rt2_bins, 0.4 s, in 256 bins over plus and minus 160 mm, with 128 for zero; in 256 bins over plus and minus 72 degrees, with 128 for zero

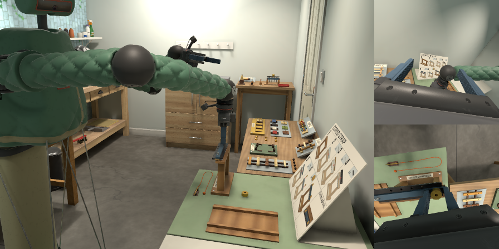R 812 75 167, 0 0 -100, -10 99 0, 34. L 719 243 477, 87 -49 -7, -47 -87 16, 110. Base. Camera 961 -1217 597, -22 94 -27, 97 23 1

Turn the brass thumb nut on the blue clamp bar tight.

0 128 128 129 128 129 194 255 128 128 128 128 128 128 0 128 128 128
